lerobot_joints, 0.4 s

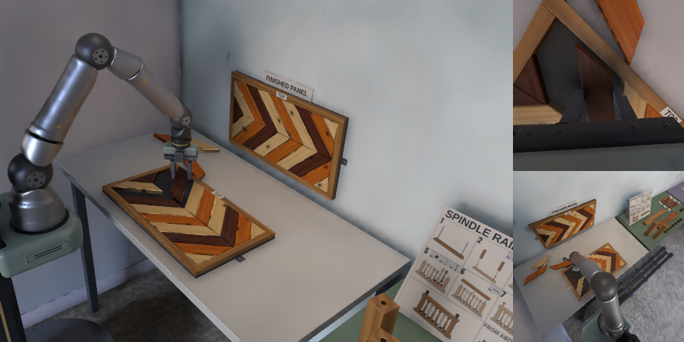R joints 6 28 1 111 0 41 -52, 516 -45 40, 0 0 -100, 73 -69 0, 43. Torso joints 452. Base. Camera -310 -1264 888, 61 62 -49, 74 -67 6
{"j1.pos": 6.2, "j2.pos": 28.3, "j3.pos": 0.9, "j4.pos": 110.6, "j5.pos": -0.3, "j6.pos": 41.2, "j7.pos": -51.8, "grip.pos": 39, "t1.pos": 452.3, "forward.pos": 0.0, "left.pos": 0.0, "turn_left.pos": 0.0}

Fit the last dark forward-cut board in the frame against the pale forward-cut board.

{"j1.pos": 5.8, "j2.pos": 29.7, "j3.pos": 0.6, "j4.pos": 110.8, "j5.pos": -0.6, "j6.pos": 39.5, "j7.pos": -51.3, "grip.pos": 30, "t1.pos": 452.3, "forward.pos": 0.0, "left.pos": 0.1, "turn_left.pos": 0.0}
